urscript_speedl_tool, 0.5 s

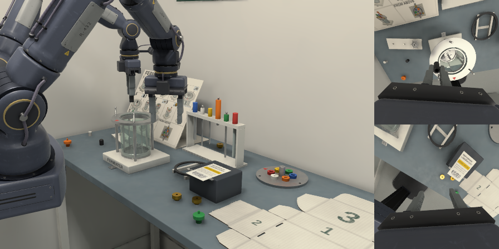R -57 288 1072, 0 100 0, 98 0 -19, 65. L -204 278 1418, 0 100 1, 40 1 -92, 15. Base. Camera 1290, 0 27 96, 100 0 0

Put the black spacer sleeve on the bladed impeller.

speedl(in_tool([0.000, 0.000, 0.000, 0.00, 0.00, 0.00]), a=5) # right
rq_move(105) # right
speedl(in_tool([-0.011, 0.104, 0.083, 0.00, 0.01, 0.05]), a=5) # left
rq_move(254) # left
set_base([0.000, 0.000, 0.000])
